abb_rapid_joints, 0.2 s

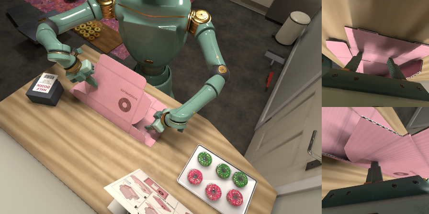R joints 93 49 -66 99 143 -110 64, 513 -184 135, -10 44 -89, -37 82 44, 0. L joints 94 30 -89 66 147 -92 -56, 585 110 18, -23 -54 -81, 92 -40 0, 72. Torso joints 213. Base. Camera 1021 162 873, -53 -2 -85, -18 98 8
T_ROB_R: MoveAbsJ [93.3,49.2,-65.8,99.4,142.9,-110.5,64.2], vmax, fine, tool0;
T_ROB_R: g_MoveTo 0.0;
T_ROB_L: MoveAbsJ [94.4,29.5,-88.7,66.2,146.8,-91.8,-55.8], vmax, fine, tool0;
T_ROB_L: g_MoveTo 71.8;
Set_torso [212.5];
Set_base [0.0,0.0,0.0];

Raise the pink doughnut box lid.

T_ROB_R: MoveAbsJ [90.2,47.4,-67.5,97.1,139.9,-110.1,62.2], vmax, fine, tool0;
T_ROB_L: MoveAbsJ [93.7,29.2,-88.9,66.0,145.8,-91.2,-56.6], vmax, fine, tool0;
T_ROB_L: g_MoveTo 71.7;
Set_base [0.1,-0.1,0.0];
